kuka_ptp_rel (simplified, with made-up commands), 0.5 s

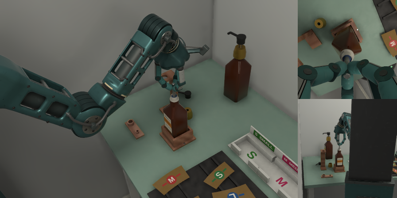R joints -24 28 100 16 -90 160, 507 222 242, 0 0 -100, -65 -76 0, 2, tips 0 -9 151, 7 4 151, -9 5 151. Torso joints 783. Base. Camera 359 -488 872, 7 73 -68, 97 -20 -11

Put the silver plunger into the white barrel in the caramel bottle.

PTP_REL {A1 0.03, A2 -1.76, A3 -2.83, A4 0.07, A5 4.36, A6 -1.27}
GRIP(33.4)
